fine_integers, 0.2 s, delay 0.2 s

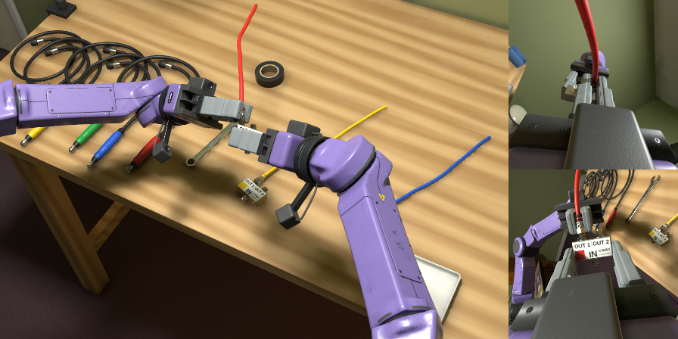R 575 47 1054, 4 91 -41, 61 -35 -71, 54. L 601 93 1071, 9 -92 39, -58 27 77, 11. Camera 92 -438 1865, 43 44 -79, 63 -77 -8
57486,4655,105370,-19220,-6268,-4648,5391,60081,9349,107112,11618,-2836,5975,1053

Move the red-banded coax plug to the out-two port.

57460,4642,105326,-19267,-6256,-4649,4418,59811,9275,107487,15716,-604,5352,653
